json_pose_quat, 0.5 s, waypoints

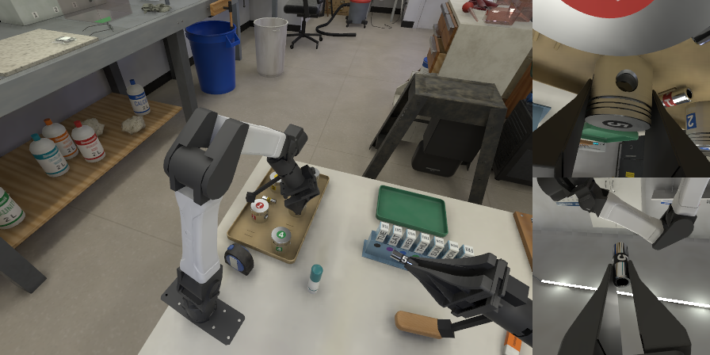R 253 -54 210, 12 98 18, -99 13 -9, 14. L 423 239 33, 27 -45 -85, 86 52 0, 51. Camera -89 42 651, 63 37 -68, 51 -86 0
{"right": {"position": [0.253, -0.054, 0.210], "rotation": [0.596, -0.447, 0.460, 0.483], "gripper": 0.014}, "left": {"position": [0.423, 0.239, 0.033], "rotation": [0.236, 0.474, 0.838, -0.134], "gripper": 0.051}}

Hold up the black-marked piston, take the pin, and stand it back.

{"right": {"rotation": [0.595, -0.447, 0.461, 0.483], "gripper": 0.004}, "left": {"position": [0.419, 0.235, 0.048], "rotation": [0.224, 0.477, 0.838, -0.140], "gripper": 0.041}}
